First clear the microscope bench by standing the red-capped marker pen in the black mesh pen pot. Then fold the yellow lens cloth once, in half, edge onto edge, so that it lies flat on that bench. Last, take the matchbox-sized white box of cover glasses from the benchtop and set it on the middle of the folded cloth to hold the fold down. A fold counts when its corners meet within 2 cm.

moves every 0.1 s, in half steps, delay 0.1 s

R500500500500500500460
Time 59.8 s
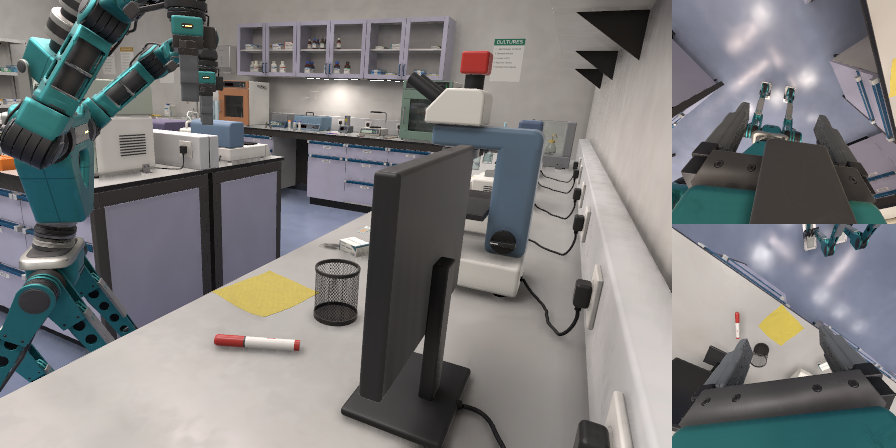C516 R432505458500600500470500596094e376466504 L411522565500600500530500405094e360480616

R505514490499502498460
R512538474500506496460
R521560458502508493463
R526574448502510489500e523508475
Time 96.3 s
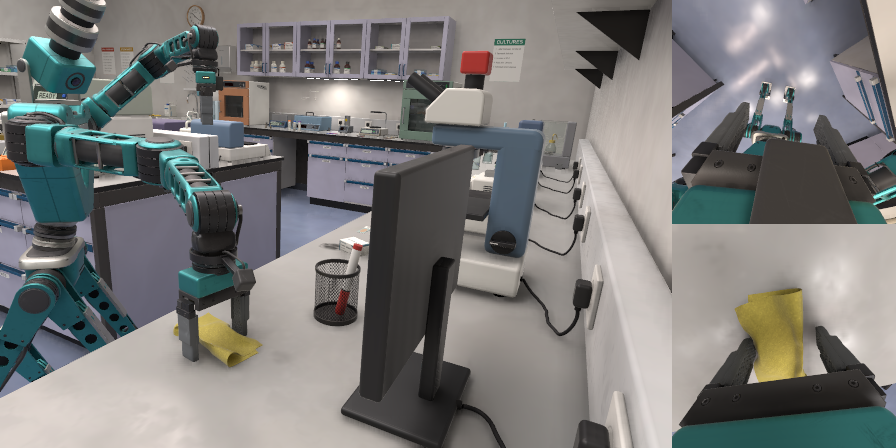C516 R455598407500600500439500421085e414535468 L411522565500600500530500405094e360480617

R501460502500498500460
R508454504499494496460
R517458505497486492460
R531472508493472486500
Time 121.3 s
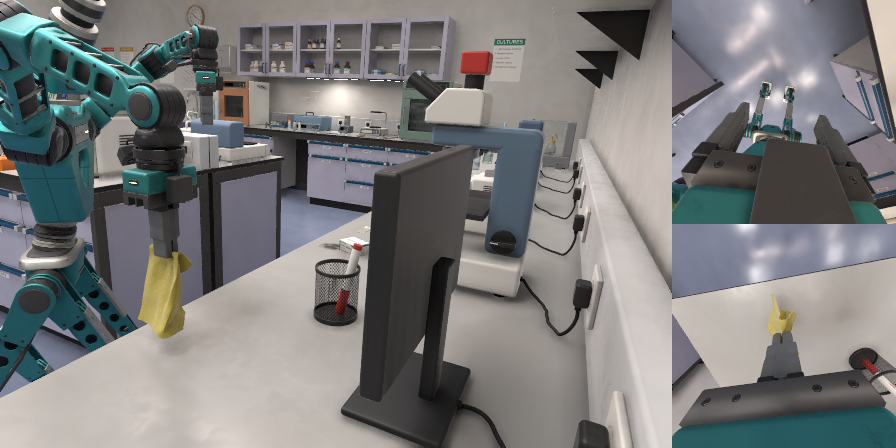C516 R436562410501600500544500590002e370484435 L411522565500600500530500405094e360480617

hold
hold
hold
hold
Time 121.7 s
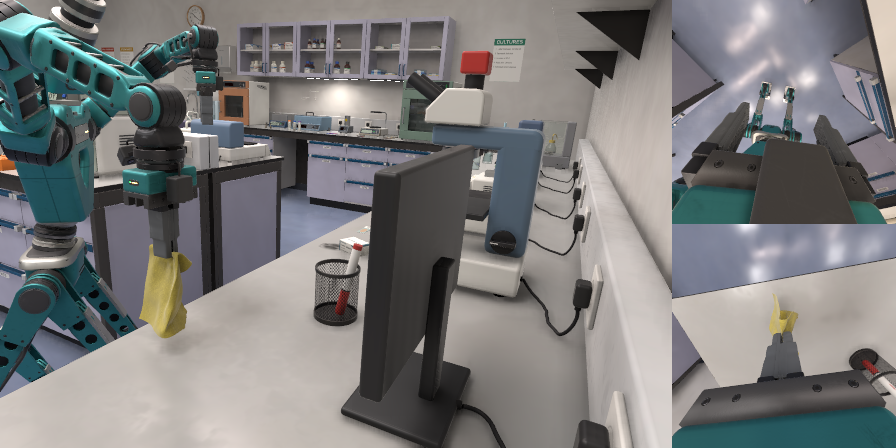C516 R436562410500600499545500590002e370484435 L411522565500600500530500405094e360480617

hold
hold
R497500492502526499500e513488519
R495500487502556499500e530478540
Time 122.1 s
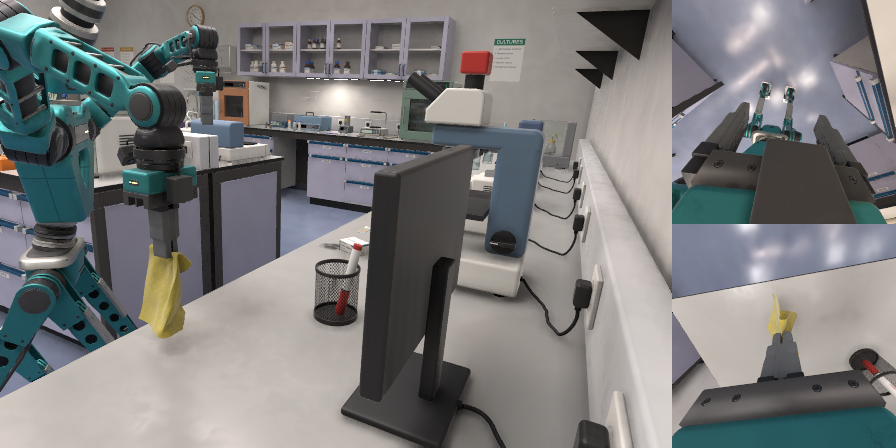C516 R436562409500600500547500588002e370484435 L411522565500600500530500405094e360480616

R493500481500574500500e545476558
R492498479500586500500e545484554
R492498477500592500500e542494544
R492498477500592500500e536502534
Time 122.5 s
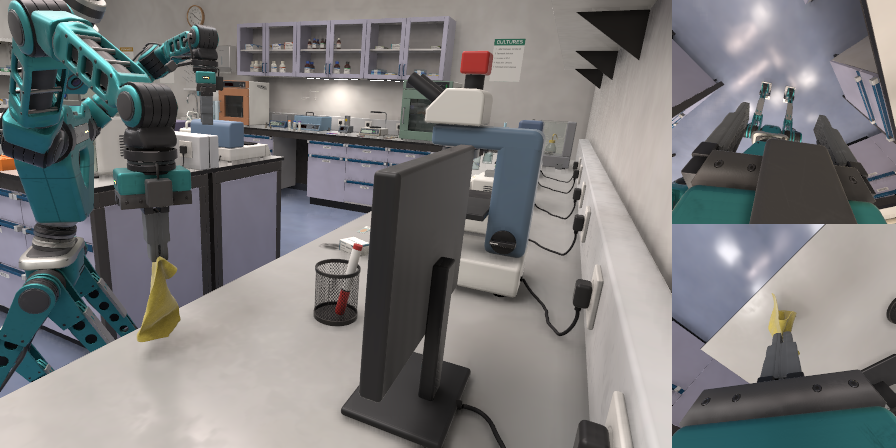C516 R434562406500600500584500554002e379479446 L411522565500600500530500405094e360480616

R492500477500592500500e527506522
R490500478500594500500e520508514
R490500478500594500500
R490502478500592500500
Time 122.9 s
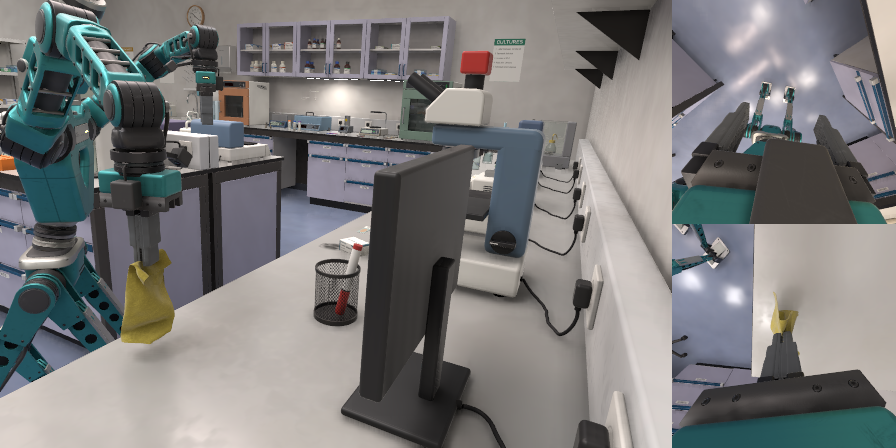C516 R432562400500600500597500476002e385480451 L411522565500600500530500405094e360480617

R492502477500592500500
R492502477500594500500
R490502478500594500500
R490502478500592500500
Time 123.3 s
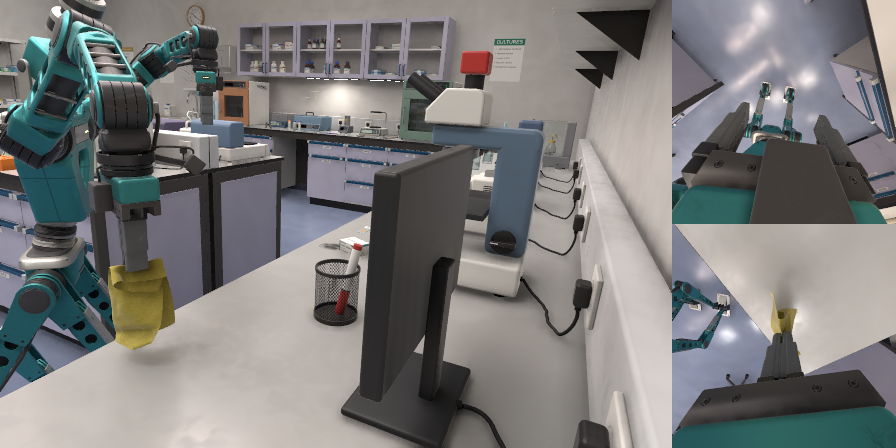C516 R430562395500600500557500418002e390484453 L411522565500600500530500405094e360480617

R490504478500592500500
R491504476500592500500
R492504477500592500500
R490504480500586500500e510518492
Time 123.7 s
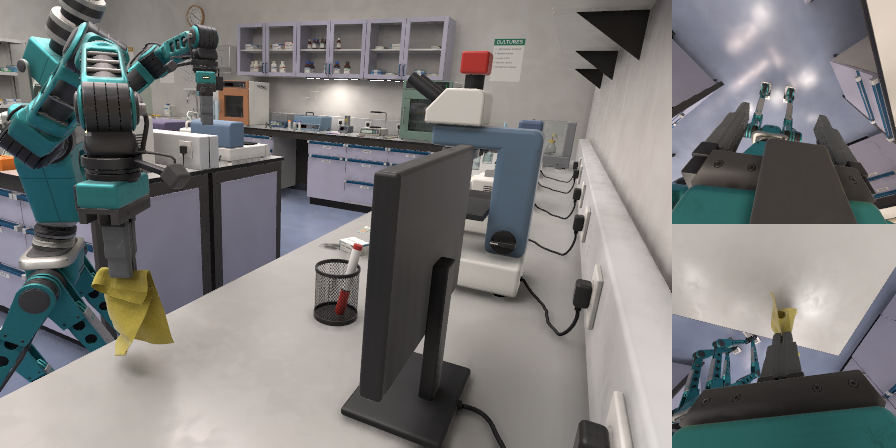C516 R428563390500600500489500401002e394488454 L411522565500600500530500405094e360480617

R492504484500568500500
R497504491500548500500
R510512511497526503500
R523522532491508505500
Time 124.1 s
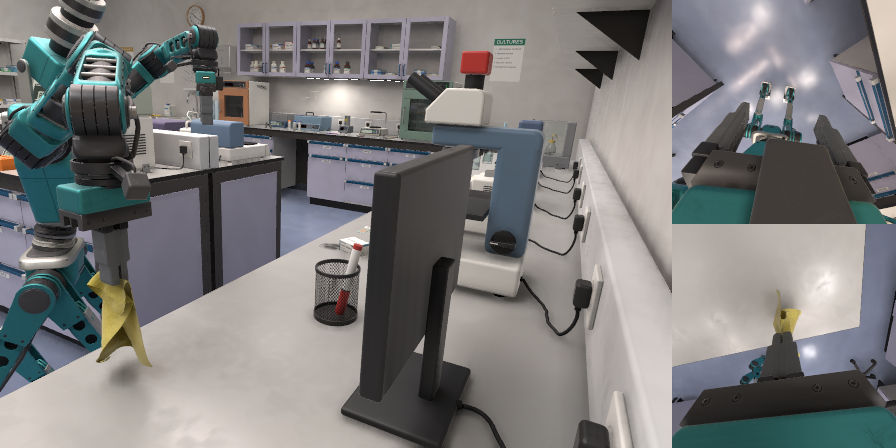C516 R427564387500600499446500416002e396492453 L411522565500600500530500405094e360480617

R529526545489500506500
R531528548490500508500
R530532546490500508500
R529536545488500509500
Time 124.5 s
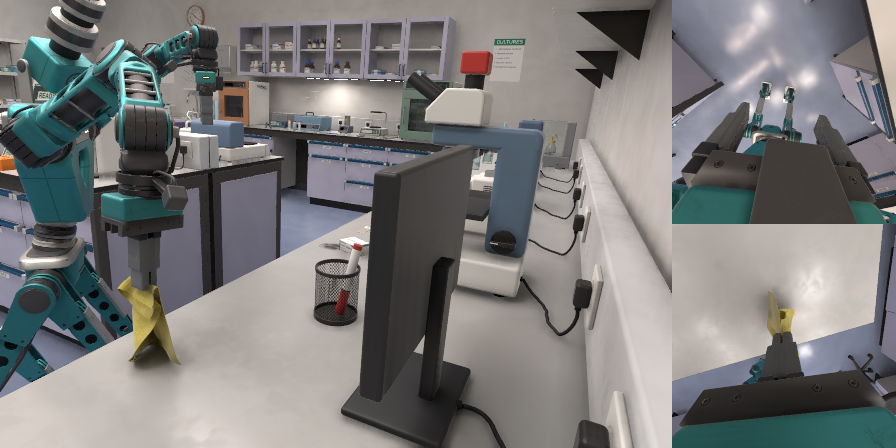C516 R433570397495600492445490417002e403494463 L411522565500600500530500405094e360480617

R529536543488500509500
R526536542488500507500
R526538542488500507500
R528538541488500509500
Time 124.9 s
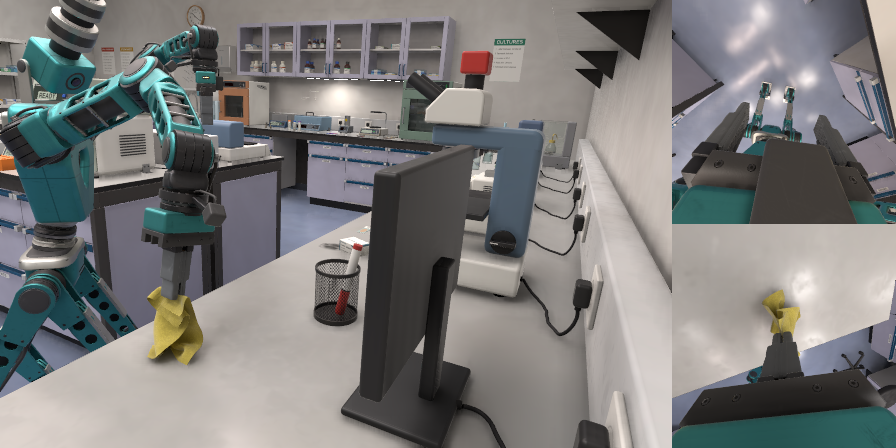C516 R439578407489598482446479418002e409499474 L411522565500600500530500405094e360480617

R525536540488500509500
R524534536488500509500
R523532534488500509500
R523532532488500507500
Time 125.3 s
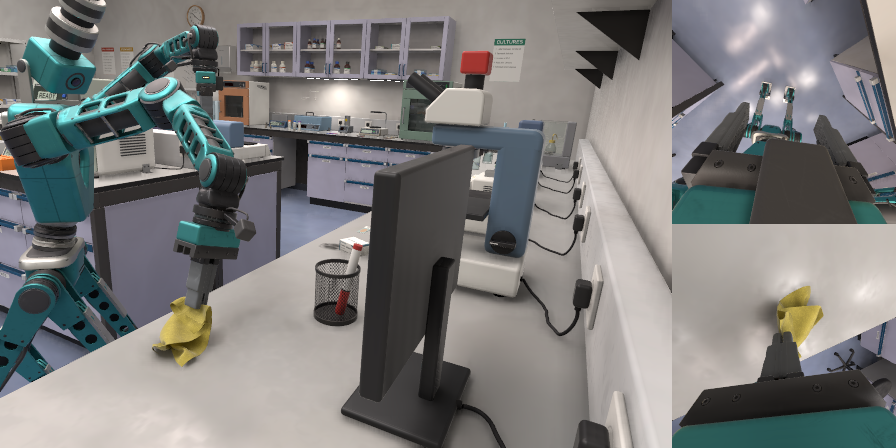C516 R445586415482595473448468421002e413508484 L411522565500600500530500405094e360480617

R520528531489500506500
R519522527491500505500
R515518524493500505500
R515516522495500504500
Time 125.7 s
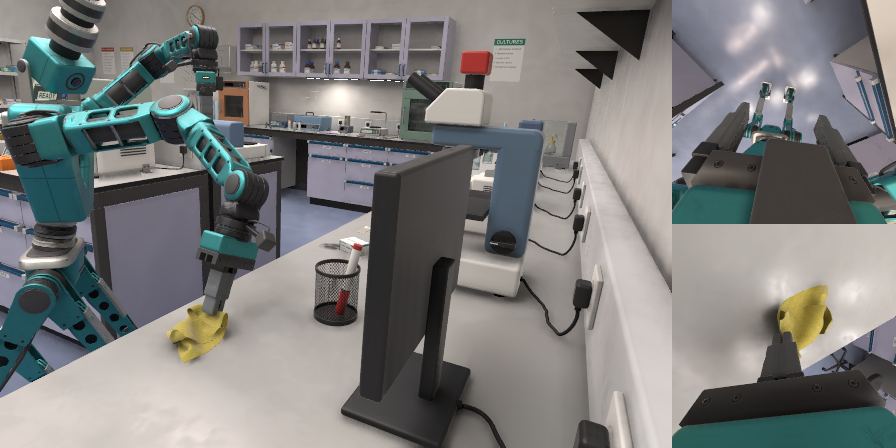C516 R450592422478591466450459424002e415516491 L411522565500600500530500405094e360480617

R509510514
R504504505
hold
hold
R500500500500500500518
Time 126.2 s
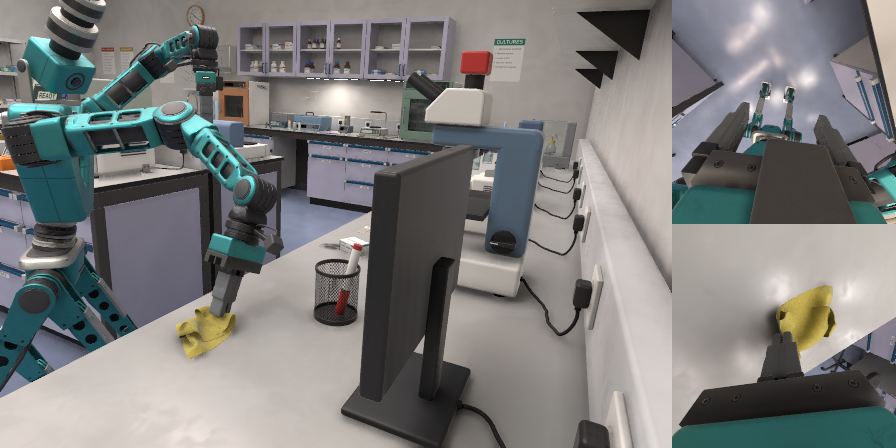C516 R451594424477591465450458424002e416519493 L411522565500600500530500405094e360480617

hold
hold
hold
hold
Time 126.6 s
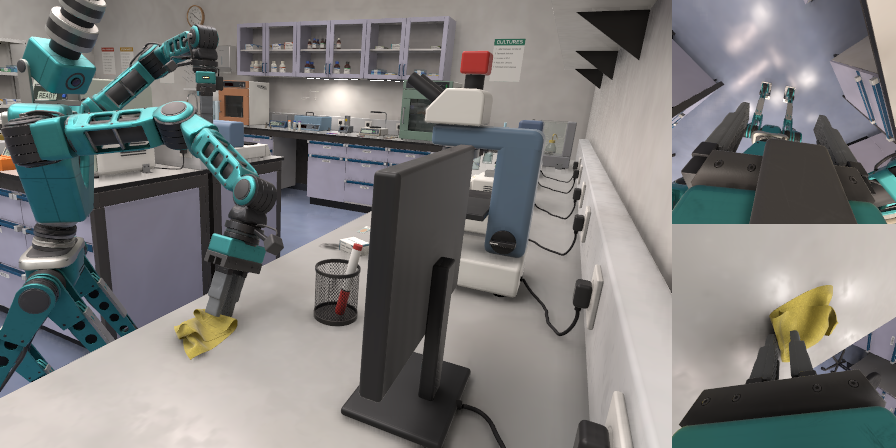C516 R451594424477591465450458424020e416519493 L411522565500600500530500405094e360480617

hold
R500496500
R503476503
R504456505501500497500
R491456493514500491500
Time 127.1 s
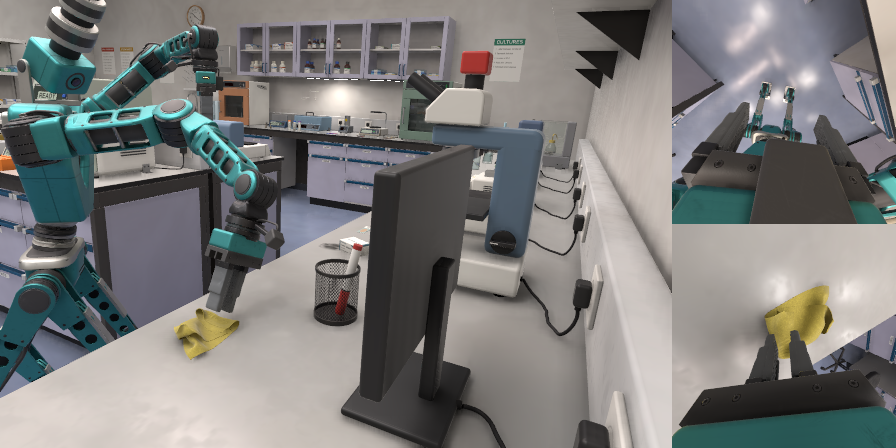C516 R452590425477591465450458424020e415518494 L411522565500600500530500405094e360480617

R477468472528500483500e485430448
R467486457536500476500e478424417
R464498454540500475500
R469502462533500479500
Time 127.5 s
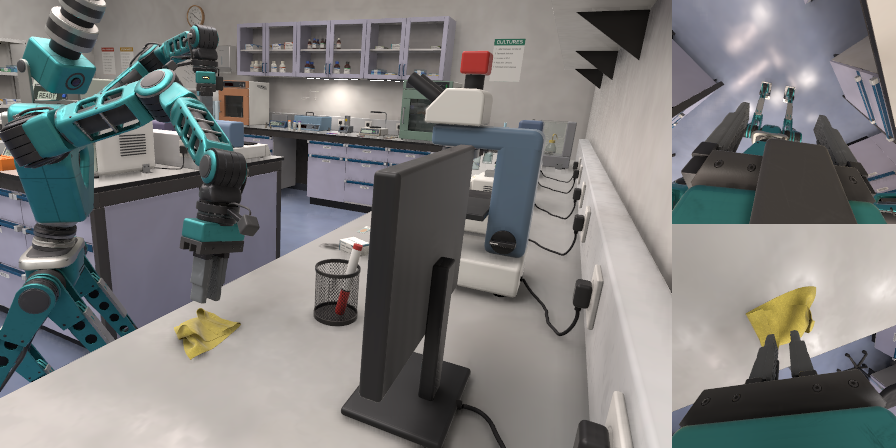C516 R446585418491598486446483418020e412504484 L411522565500600500530500405094e360480617

R479502472522500483500
R489500487512500491500
hold
hold
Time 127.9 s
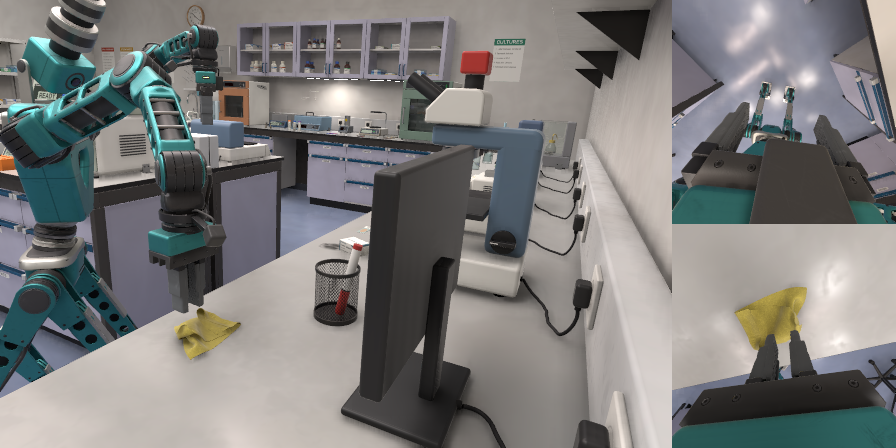C516 R442585413500600501445501417020e407498469 L411522565500600500530500405094e360480617

hold
R498500494510502492503
R494500489522502483500
R491500486532502477500
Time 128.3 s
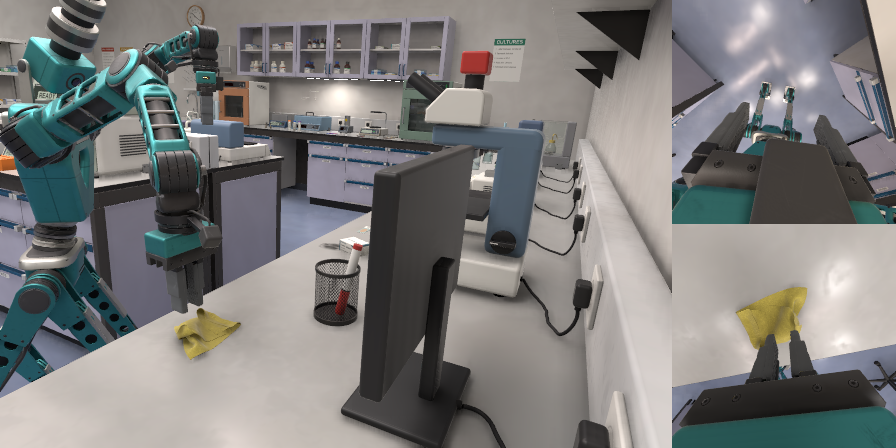C516 R442585413504600506444507417023e406497467 L411522565500600500530500405094e360480616

R492498484537504473500
R492500484540504470500
R490502485540504470500
R490504485540504470500
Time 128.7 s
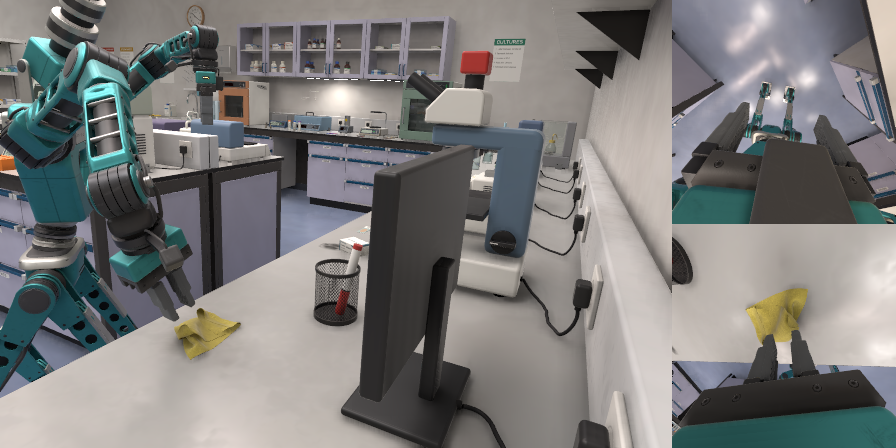C516 R440585410522593530447537424023e397496449 L411522565500600500530500405094e360480617

R491508486540504470500
R493512488539504473500
R494514489535504474500
R495512491528504479500
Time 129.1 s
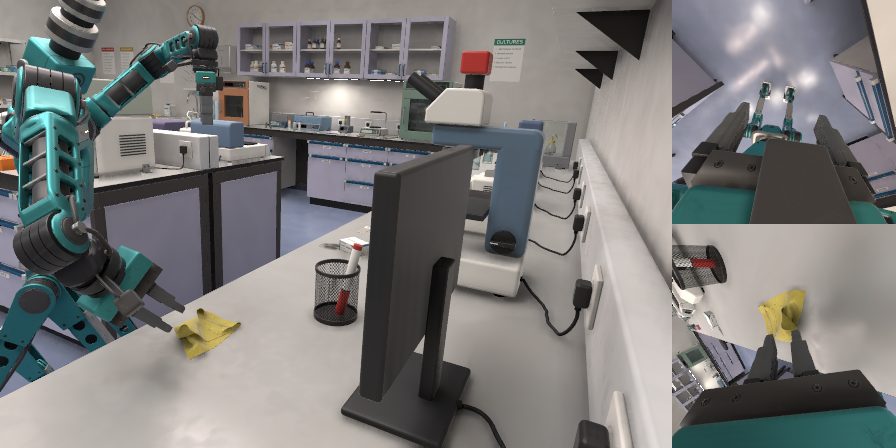C516 R438587406544569557458572445023e386506431 L411522565500600500530500405094e360480617

R495508493520502486500
hold
R500502500
R501500502500500500500
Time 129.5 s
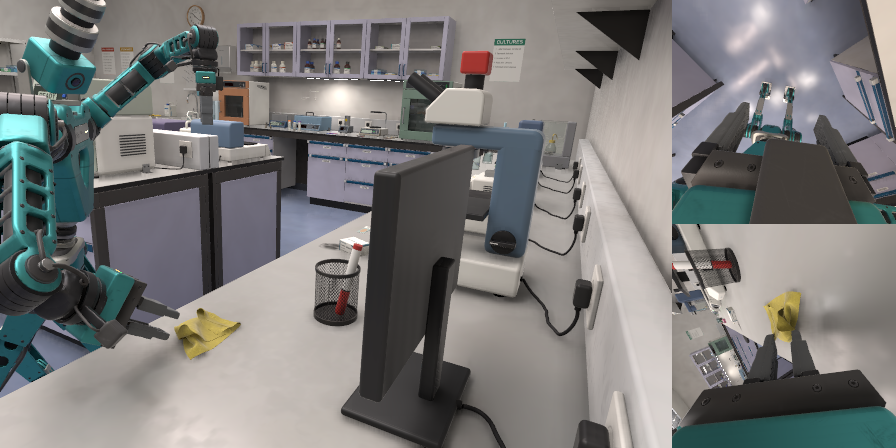C516 R437588405551558564464582455023e380516423 L411522565500600500530500405094e360480617

hold
R500502500500500500504
R504506505
R509512512
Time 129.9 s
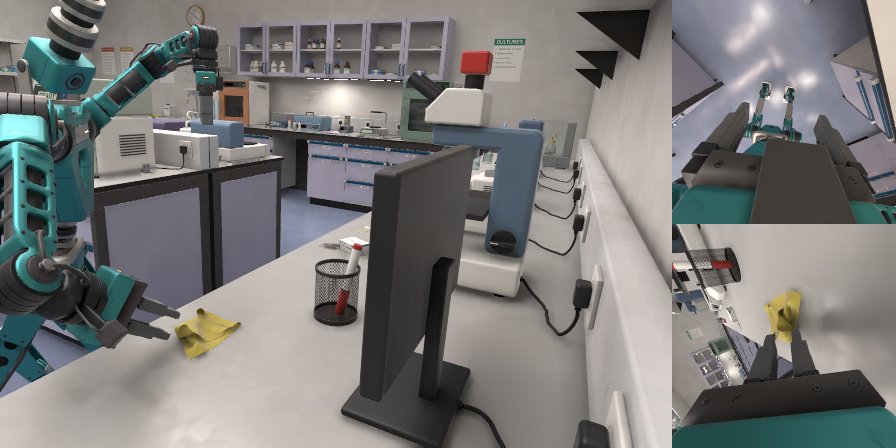C516 R437589405551557564464582455024e380516423 L411522565500600500530500405094e360480617

R512516515
R514514516
R512512515
R509508512
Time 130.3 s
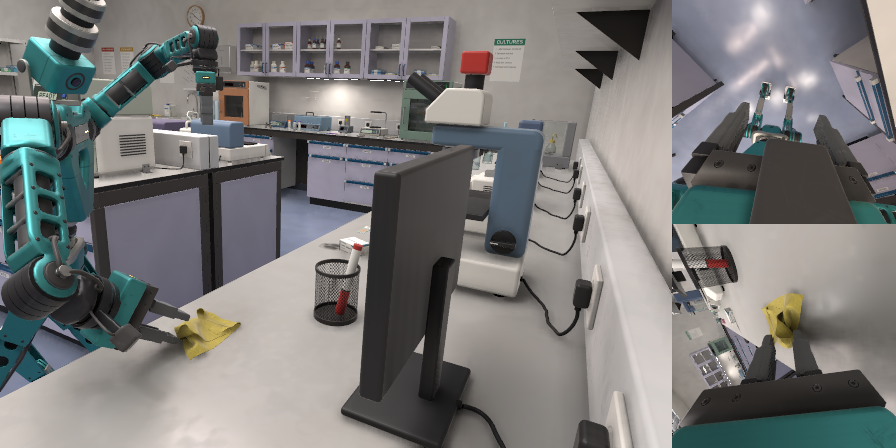C516 R440592409551558564464582455027e381517424 L411522565500600500530500405094e360480617

R505502509
R504494505
R502486499
R499484496
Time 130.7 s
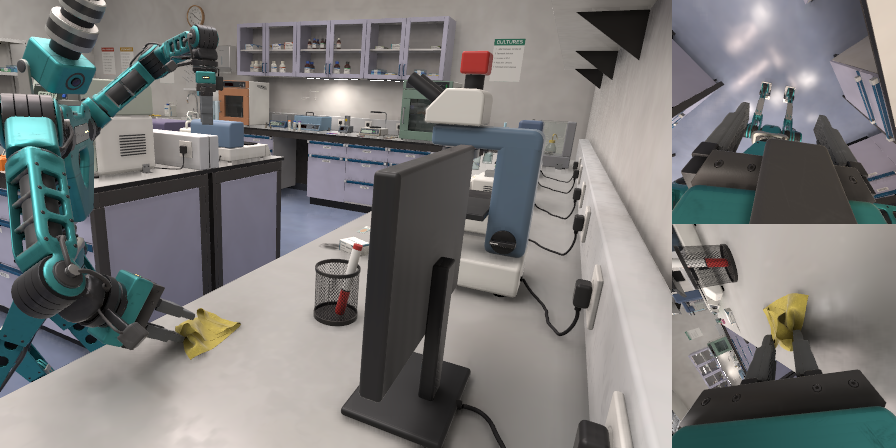C516 R441592410551558564464582455027e381516424 L411522565500600500530500405094e360480617

hold
R497498499
hold
R500500500
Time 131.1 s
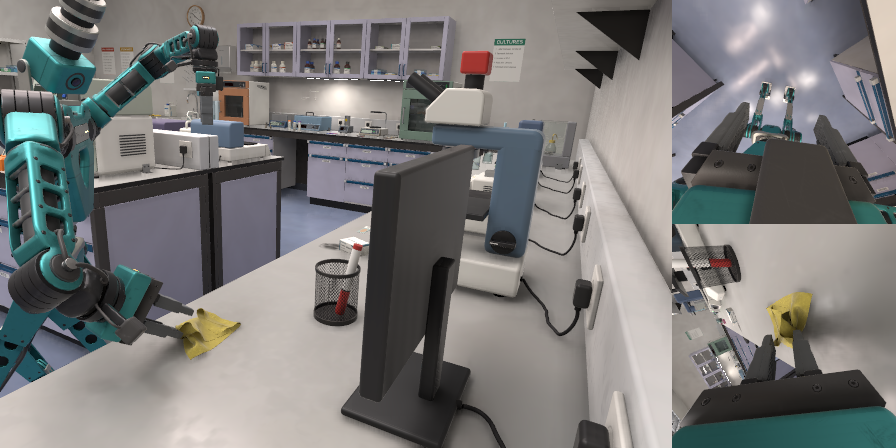C516 R441590410551558564464582455027e381515425 L411522565500600500530500405094e360480617

R501502502
R503506503
R505510507500500500495
R505504507
R503496503500500500488
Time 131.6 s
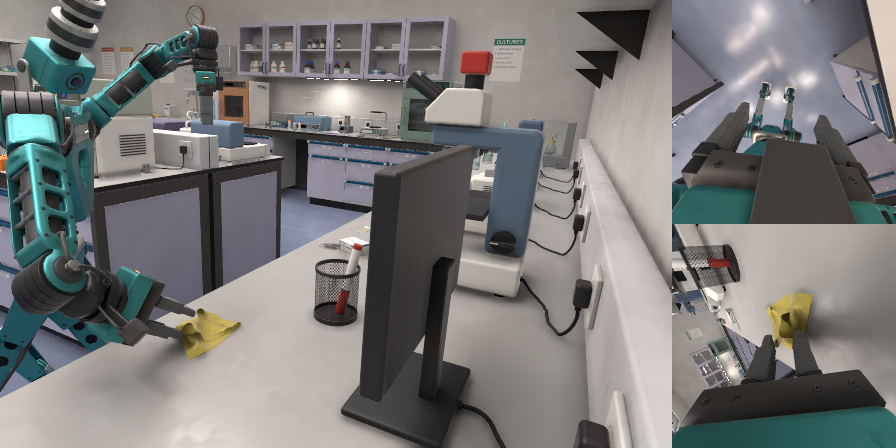C516 R441591411551558564464582455027e382515425 L411522565500600500530500405094e360480617

R502492499
R499494498500500500485
R497496497
R497498497
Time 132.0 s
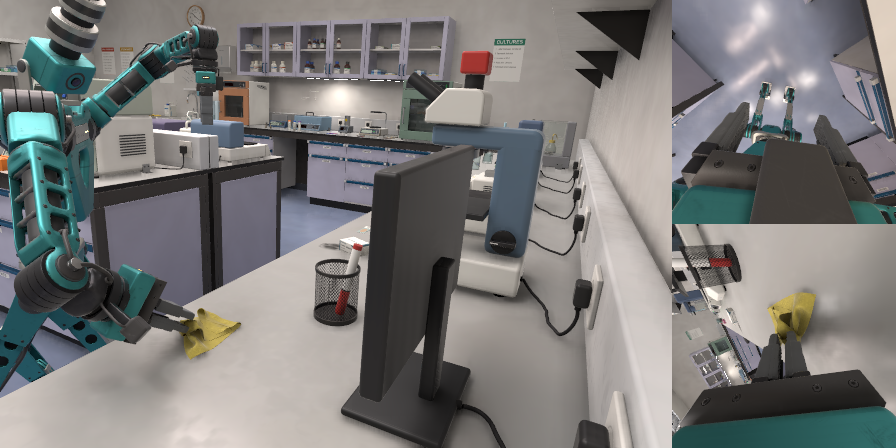C516 R442590411551558564464582455006e382514425 L411522565500600500530500405094e360480617

hold
R497498497
R490494489495496504500
R484488480489492506500
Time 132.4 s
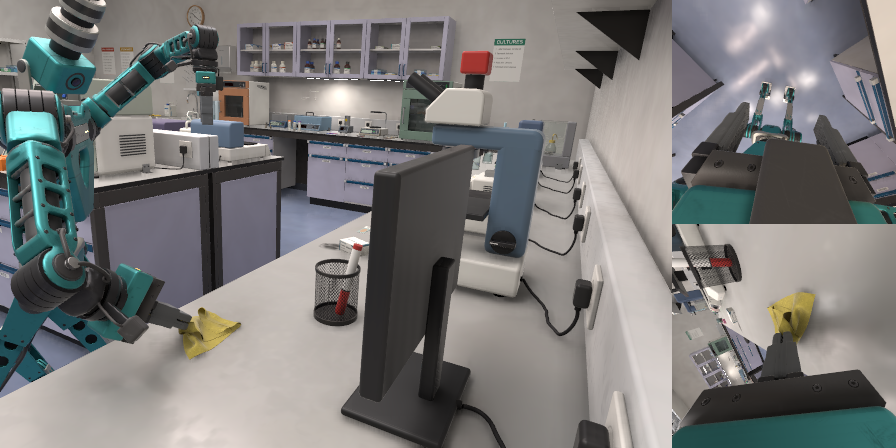C516 R441590410551558564464582455001e382514425 L411522565500600500530500405094e360480617

R481484477486492509500
R480484475486492509500
R480486475488490509500
R481488477490492508500
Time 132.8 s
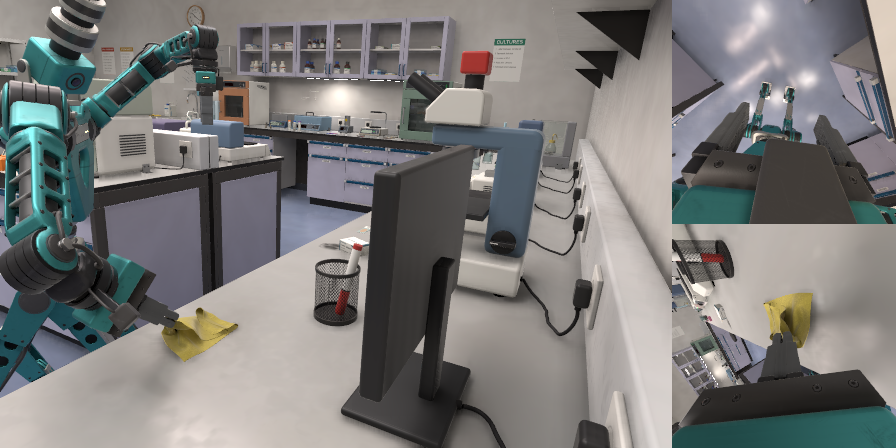C516 R437586405543566561462575445001e383512427 L411522565500600500530500405094e360480617

R489492487493496505500
hold
hold
hold
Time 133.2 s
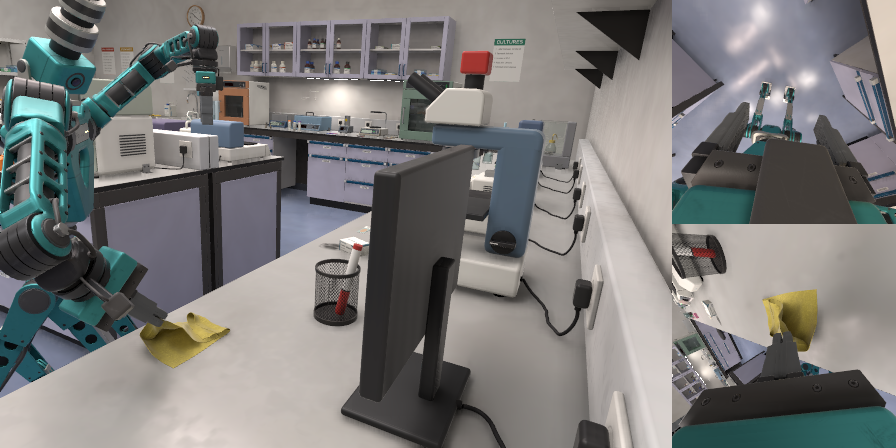C516 R434585402538571559462571440001e383511427 L411522565500600500530500405094e360480617

hold
R504504492489488504500
R508506486478476510500
R512506481471470513500
R513508476465466515500e539528526
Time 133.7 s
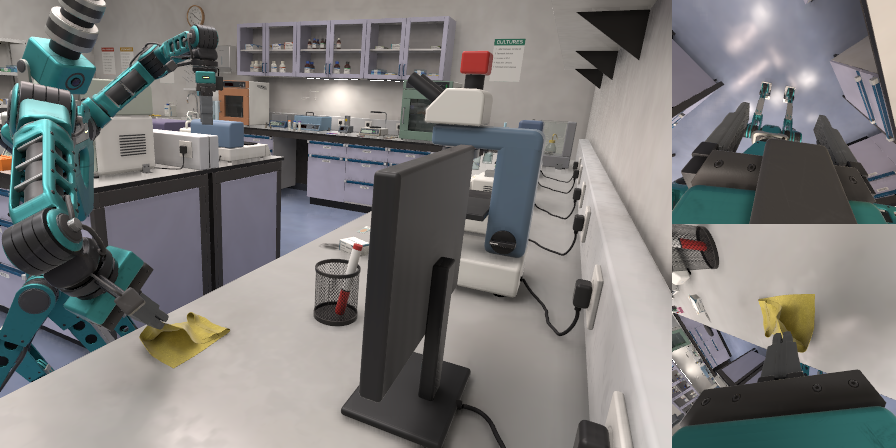C516 R435585401530577557465564431001e386513428 L411522565500600500530500405094e360480617

R514514475462462512500e550536533
R518522479463458509500e544540533
R516526481466458506500e536536527
R515528482469460503500e530526529
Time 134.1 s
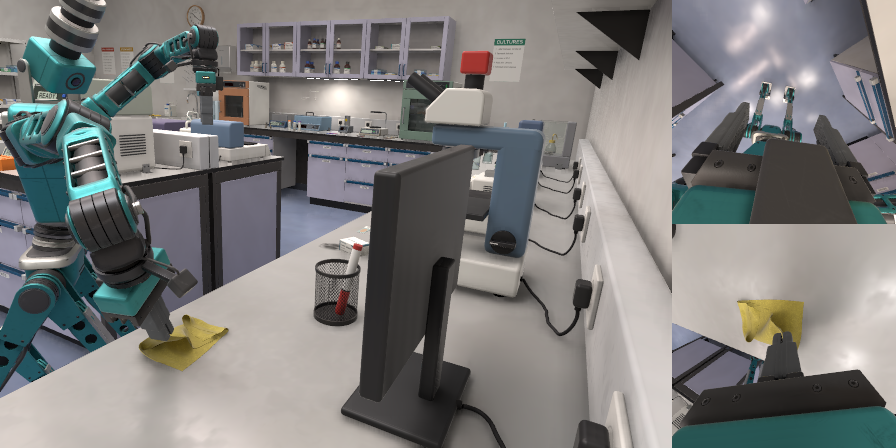C516 R438588396508592538484539409001e395521434 L411522565500600500530500405094e360480617

R514526486473468502500
R512524491477474500500
R508522493480478499500
R507516495485484499500
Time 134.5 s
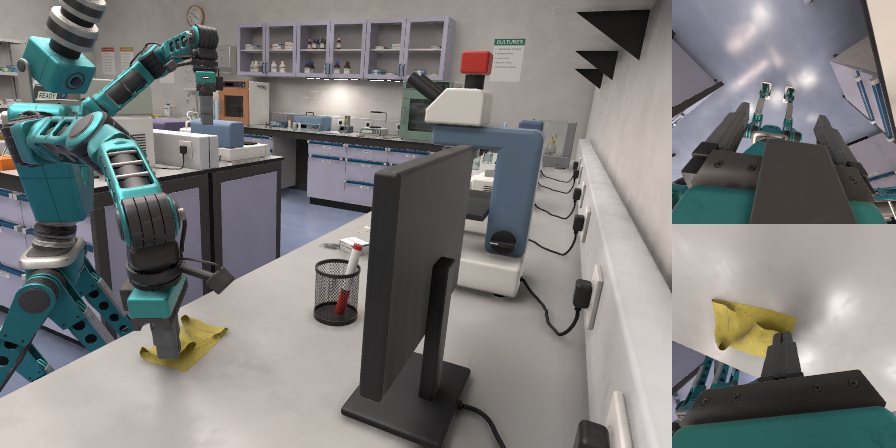C516 R441594393499598519508519402001e401524441 L411522565500600500530500405094e360480617

R503508497491490499500
hold
R500500500
hold
